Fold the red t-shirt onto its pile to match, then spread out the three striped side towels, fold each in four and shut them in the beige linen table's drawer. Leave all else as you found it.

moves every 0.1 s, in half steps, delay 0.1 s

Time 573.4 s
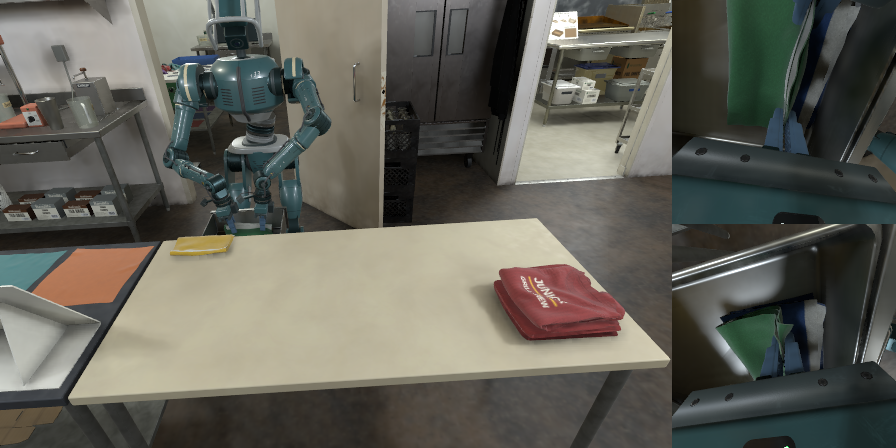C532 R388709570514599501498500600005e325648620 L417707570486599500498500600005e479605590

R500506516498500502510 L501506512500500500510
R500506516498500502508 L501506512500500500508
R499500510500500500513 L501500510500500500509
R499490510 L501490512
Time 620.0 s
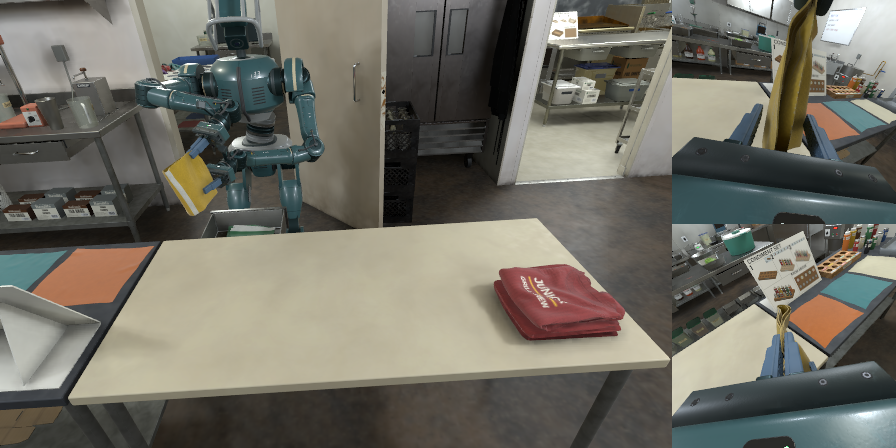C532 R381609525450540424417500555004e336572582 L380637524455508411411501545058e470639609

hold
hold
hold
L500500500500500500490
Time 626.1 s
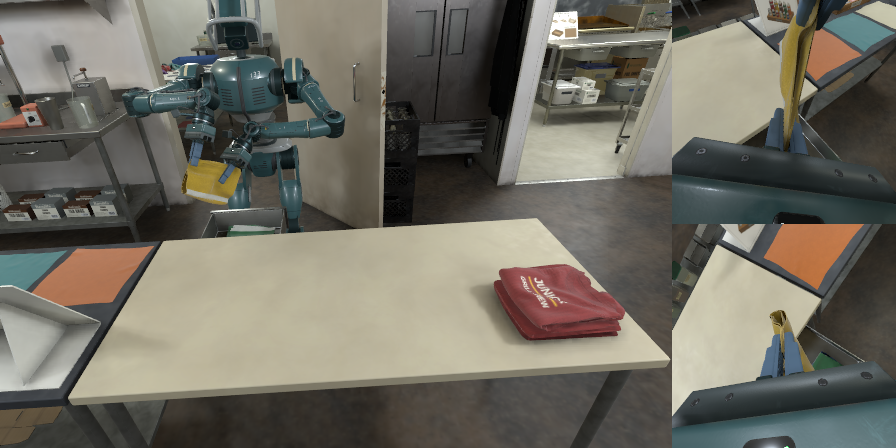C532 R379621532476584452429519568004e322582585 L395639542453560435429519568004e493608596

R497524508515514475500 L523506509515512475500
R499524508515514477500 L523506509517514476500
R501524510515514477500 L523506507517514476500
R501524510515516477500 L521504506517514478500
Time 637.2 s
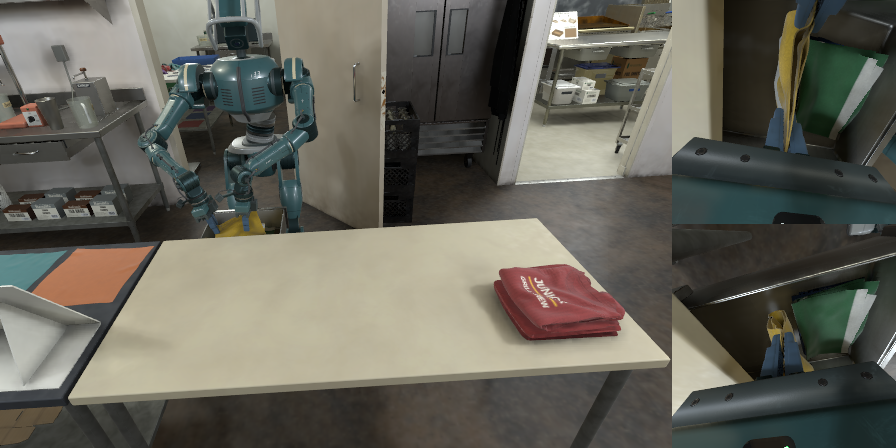C532 R382692545527596501498500600004e317623598 L409690544491600499497500600004e468611590

R500516534 L500514534e516500502
R498516534 L500516532
R498518532500500500500 L498516532
R498518532 L498518534
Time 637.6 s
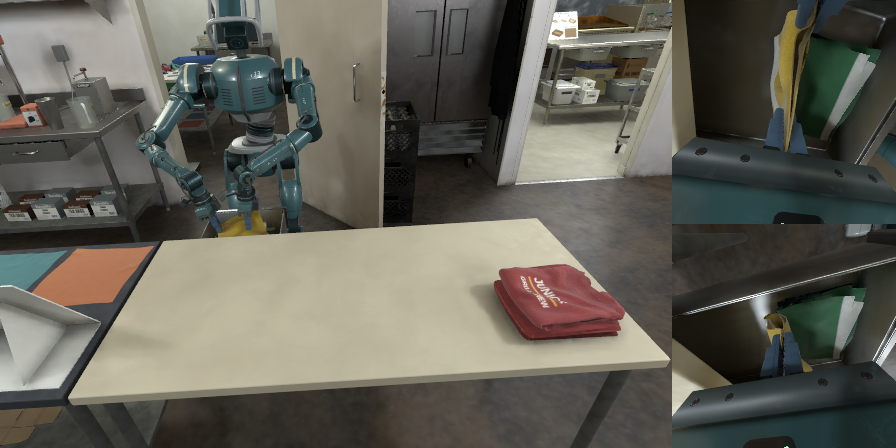C532 R381696552527596500498500600004e313625601 L409693551491600499497500600004e472612591

R498520532 L501518530
R501520530 L501520530
R499522528 L499520530
R499522528 L499522530
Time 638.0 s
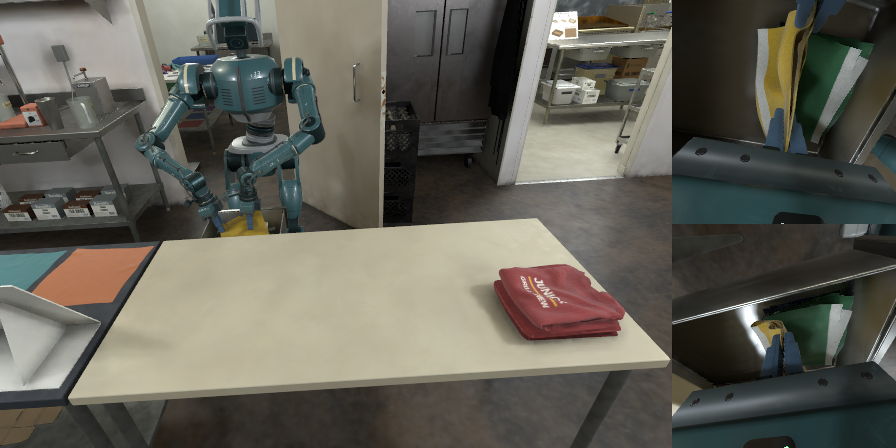C532 R381701559527596500498500600004e311627605 L409698558491600499497500600004e474614592

R499524528 L499524528
R499524526 L499524524
R500522520 L500520520
R498516514 L500514514
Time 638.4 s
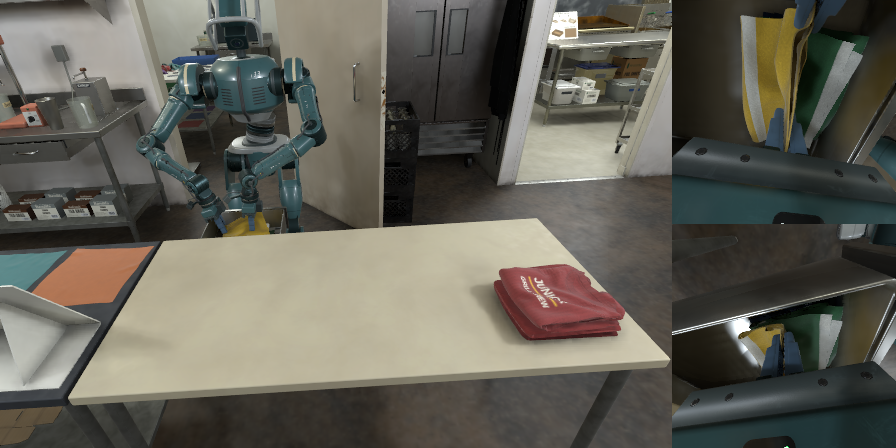C532 R381705563527596500498500600004e310629607 L409702563491600499497500600004e475617594

R499508508 L501508508
hold
L500500500
hold
R500502500
R500504504 L500502502
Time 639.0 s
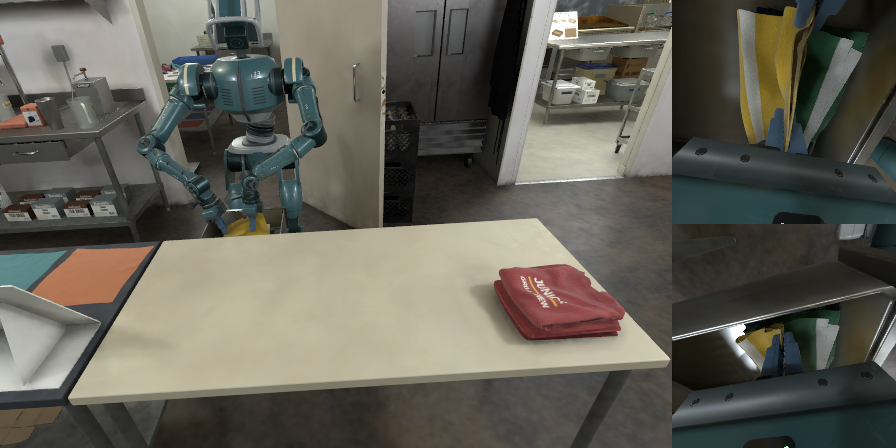C532 R381706565527596500498500600004e309630608 L409704564491600500497500600004e475618594

R499506508 L499506506500502500510
R499508510500500498500 L501508510500502498503
R501508508 L501508512500502498510
R503504506 L499504510500500500500
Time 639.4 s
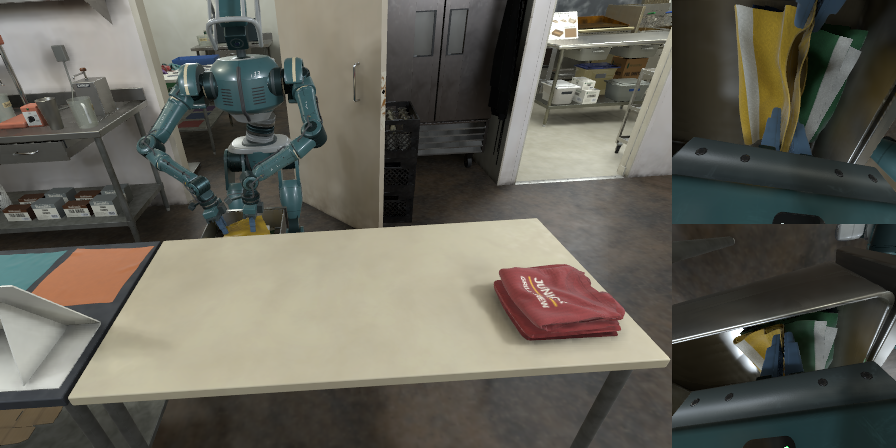C532 R381707566528596500498500600004e309631609 L409705566492600500498500600007e474619594

R502502502 L499500506500500500510
L500490504
R500500500 L500480504
L500476502
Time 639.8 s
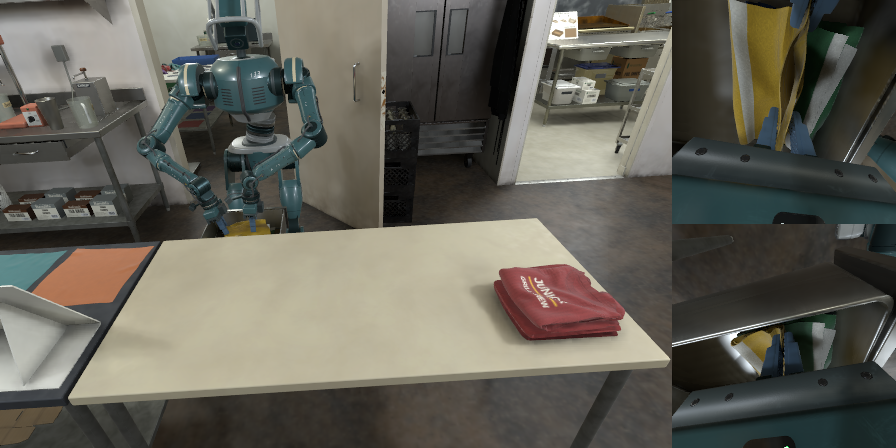C532 R381708566528596501498500600004e309631609 L408704567492600500498500600017e475618594

L500476502
L500476502
L502478500e507482493
L500482500
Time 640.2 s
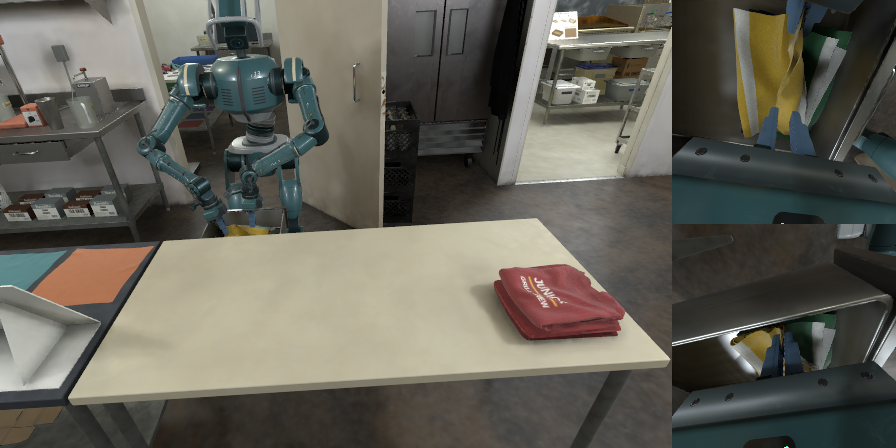C532 R381708567528596501498500600004e309631609 L409698567492600500498500600017e477615593

L500486500
hold
hold
hold
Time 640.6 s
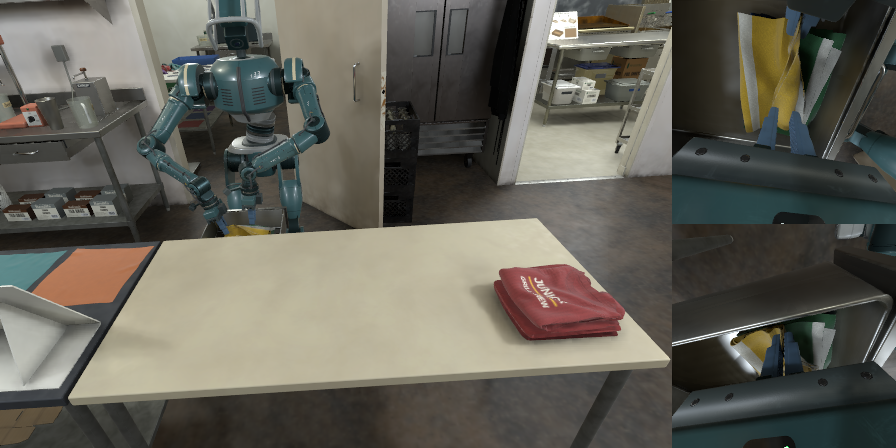C532 R381708567528596501498500600004e309631609 L409696567492600500498500600017e478614593

L498500496506500501505
L497500490510500501513
L498502482518500504500
L498504478524500505511
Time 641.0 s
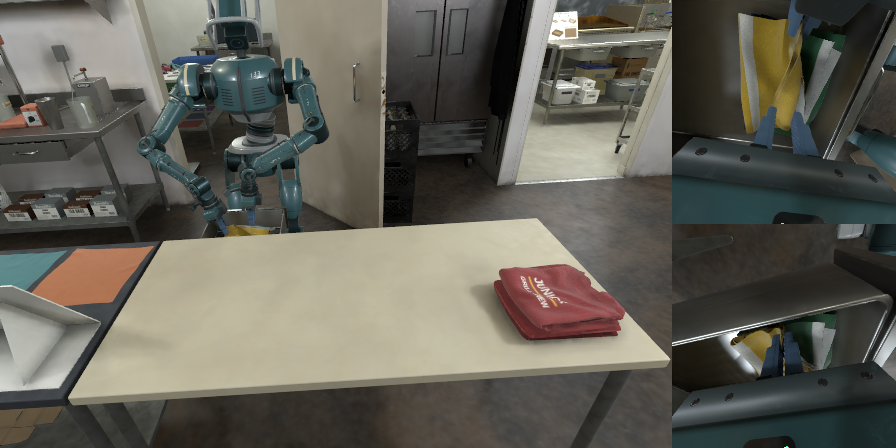C532 R381708567528596501498500600004e309631609 L408696565491599507498493600030e475614592

L496504477528500503500
L496504483530500503504
L495506491530502505500
L496510498530502505503
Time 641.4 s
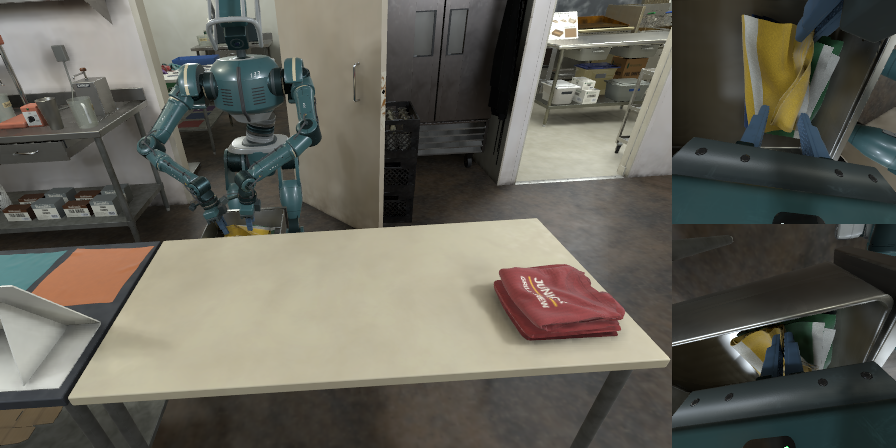C532 R381708567528596501498500600004e309631609 L407697561487595528499471596042e466617592

L496516502530500503500
L496522504528500501500
L495520506520502502500
L497514508514500502500
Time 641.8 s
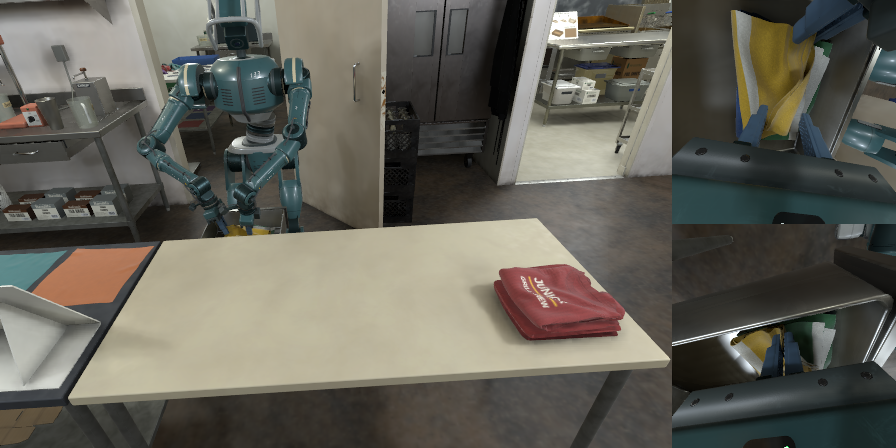C532 R381708567528596501498500600004e309631609 L406701562486588546501454589045e449621594

L502508504
L502504500502500498500
L502502498
hold
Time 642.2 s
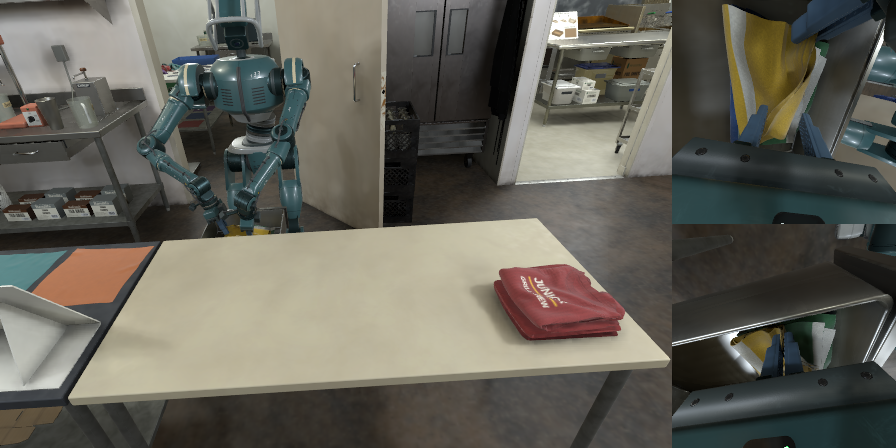C532 R381708567528596501498500600004e309631609 L406702563485585550501450586045e443621596

hold
L498502500
L494506501
L491508505
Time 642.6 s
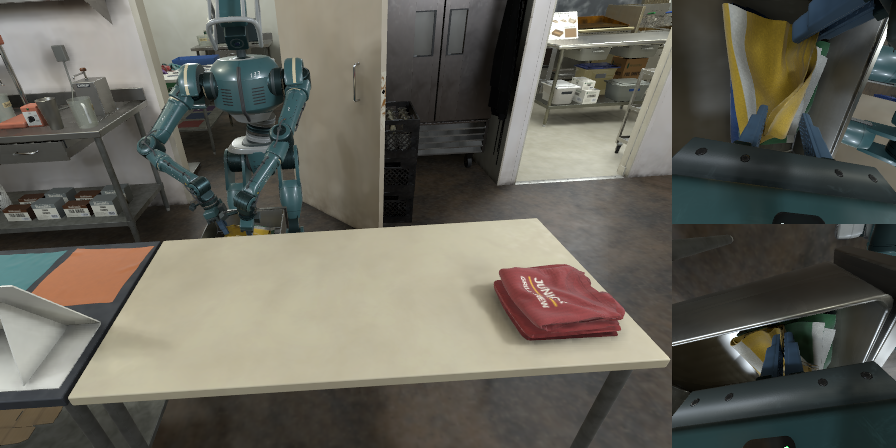C532 R381708567528596501498500600004e309631609 L406703563485586550501450587045e442621596

L491510507498500500500
L493510509
L494508513
L496504516
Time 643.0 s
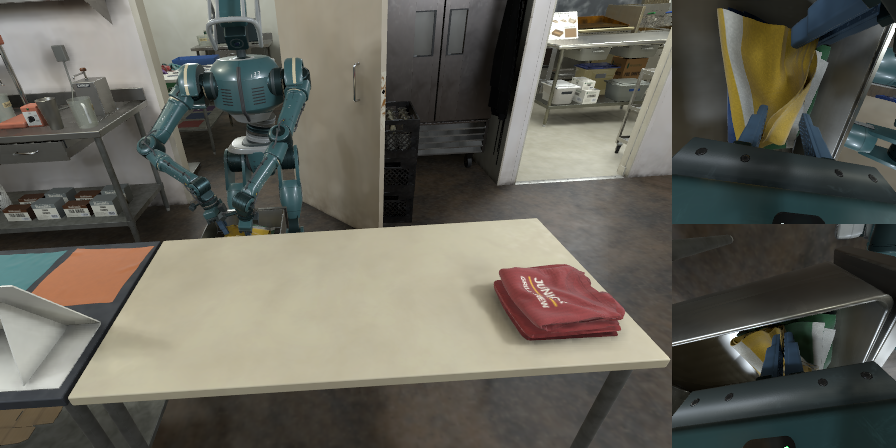C532 R381708567528596501498500600004e309631609 L404705565486586549501451587045e444623596

L498502516
L500500514
L499500510
L499500506
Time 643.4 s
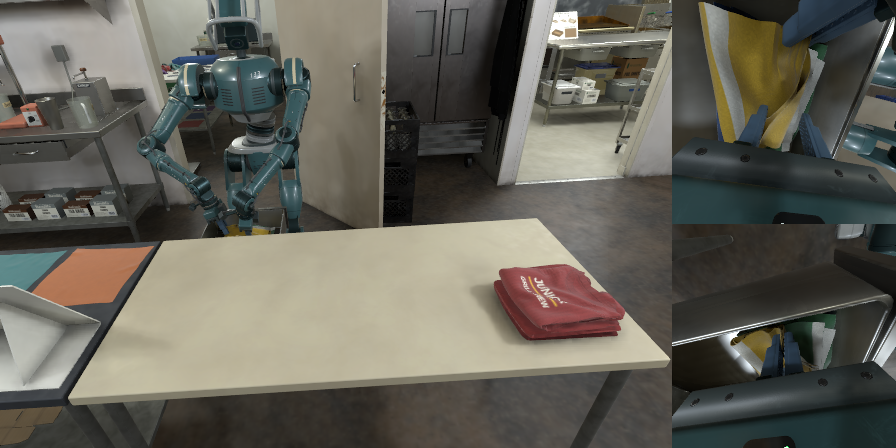C532 R381708567528596501498500600004e309631609 L404705568486586549501451587045e450624596

hold
hold
hold
L498500504500502502495
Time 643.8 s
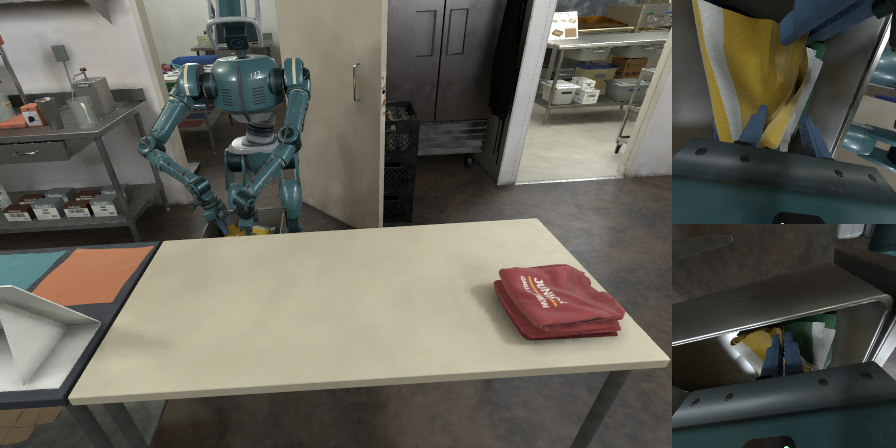C532 R381708567528596501498500600004e309631609 L404705568486586549501451587045e450624596

L497502506500502502483
L499504506
L501502508502500500482
hold
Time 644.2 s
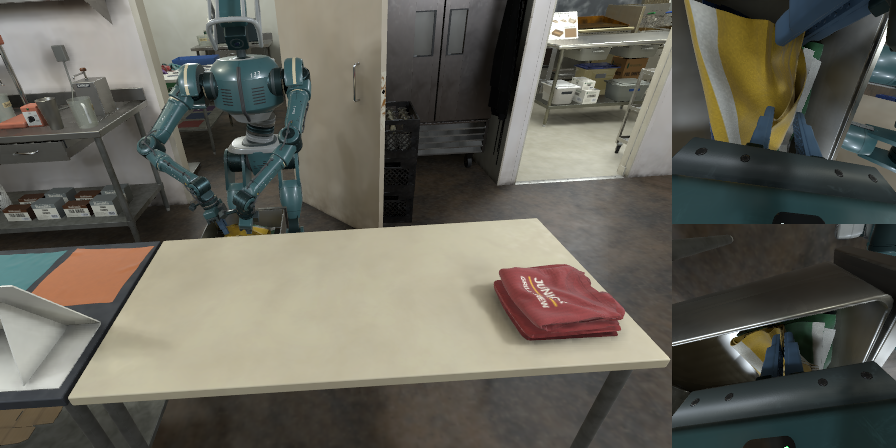C532 R381708567528596501498500600004e309631609 L404705570485586550502450587017e452624596

L500500504500500500490
L500498502
L500498502500500500495
L500496500
